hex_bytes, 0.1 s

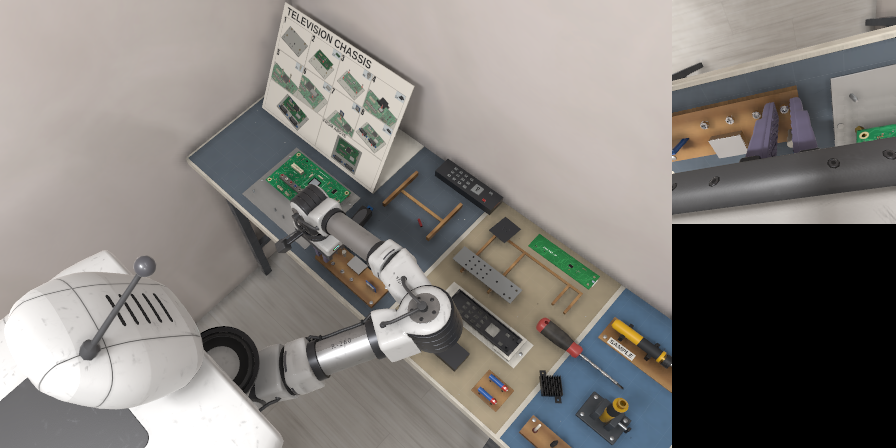R -156 1255 625, 0 100 0, -70 0 71, 15. Base. Camera 1282, -9 87 49, 99 10 0

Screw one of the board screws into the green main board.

8008008007F77FE800FFF800800800
